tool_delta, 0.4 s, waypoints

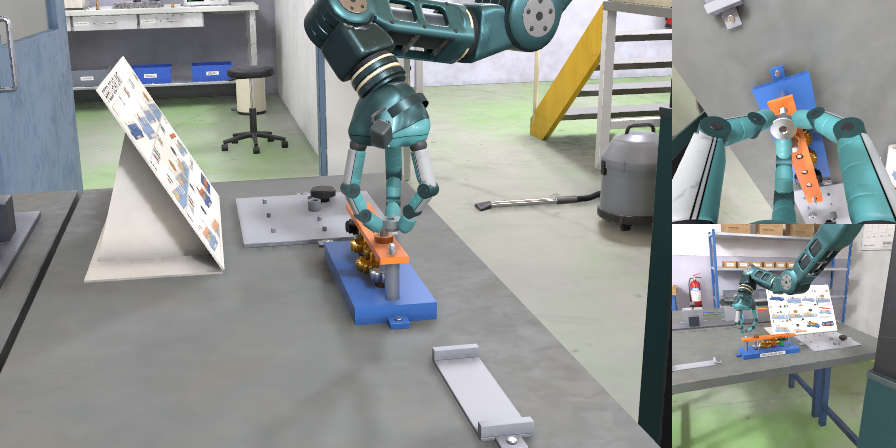R 58 305 1071, 1 100 1, -78 0 62, 22, tips 0 -20 152, 16 9 151, -17 10 152. Camera 429, -1 28 96, 100 2 0

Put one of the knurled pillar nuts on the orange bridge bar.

R499500508500500500486t500509496i493495496m510491494
